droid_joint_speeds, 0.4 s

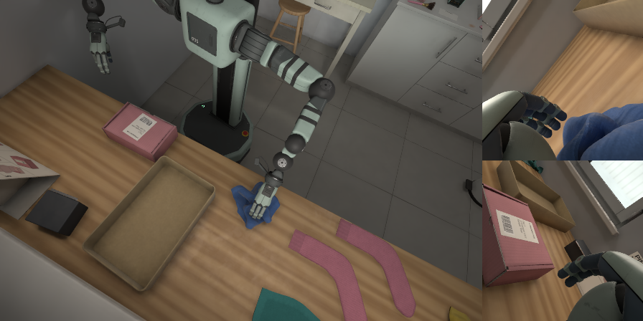R joints 156 84 38 133 47 -6 -76, 420 -236 926, 15 14 -98, 74 64 21, 69, tips 12 -2 105, 20 80 105, 5 81 105, -8 34 55. L joints 126 93 41 92 26 8 -86, 495 546 795, 24 4 -97, -96 -15 -24, 63, tips 13 -2 104, 17 -78 105, 3 -76 105, -11 -75 102. Torso joints 625. Base. Camera 789 563 1664, -42 -17 -89, -57 81 11

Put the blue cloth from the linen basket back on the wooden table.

[0.00, 0.00, 0.00, 0.00, 0.00, 0.00, 0.00, 0.14, 0.000, 0.000, 0.000, 0.000, 0.000, 0.000, 0.000, 0.000, 0.000, 0.000, 0.000, 0.000, 0.24, 0.10, 0.36, 0.08, 0.60, 0.05, -0.03, 0.10, 0.001, 0.014, 0.000, -0.001, -0.015, 0.000, -0.001, -0.015, 0.000, -0.001, -0.016, 0.000, 0.000, 0.000, 0.000, 0.000]
